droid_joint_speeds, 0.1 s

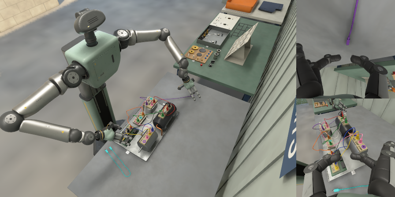R joints 31 95 -67 130 -12 20 141, 392 -217 223, 31 81 -51, 94 -34 3, 22, tips 0 -21 129, 23 97 134, 0 19 131, -23 101 131. L joints 72 63 -98 91 -51 -32 70, 578 472 64, 36 27 -89, -73 68 -9, 22, tips 0 21 129, 23 -102 129, 0 -19 130, -23 -98 133. Torso joints 822. Base. Camera 905 -640 1247, -38 54 -75, 84 55 -4

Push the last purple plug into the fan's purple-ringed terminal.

[0.09, 0.17, 0.15, -0.52, -0.15, 0.70, 0.02, 0.83, 0.000, 0.000, 0.000, 0.000, 0.000, 0.000, 0.000, 0.000, 0.000, 0.000, 0.000, 0.000, -0.08, -0.12, -0.04, -0.15, 0.11, -0.09, -0.09, 0.83, 0.000, 0.000, 0.000, 0.000, 0.000, 0.000, 0.000, 0.000, 0.000, 0.000, 0.000, 0.000, 0.001, 0.000, 0.000, 0.00]
